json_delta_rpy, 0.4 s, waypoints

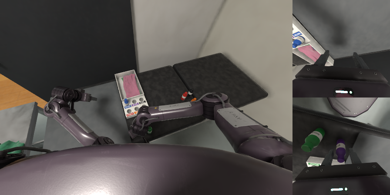R 306 66 69, 21 16 -97, -61 79 -1, 50. L 481 390 173, 42 -4 -91, 9 100 0, 78. Base. Camera 124 2 779, 52 0 -85, 1 -100 0

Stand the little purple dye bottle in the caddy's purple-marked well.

{"right": {"position": {"x": -0.3, "y": -0.5, "z": -1.5}, "grip": 0.43}, "left": {"position": {"x": 0.2, "y": -0.1, "z": 0.0}, "rotation": {"roll": 0.1, "pitch": 0.0, "yaw": 0.0}}, "base": {"forward": 0.1, "left": -0.1, "turn_left": 0.0}}
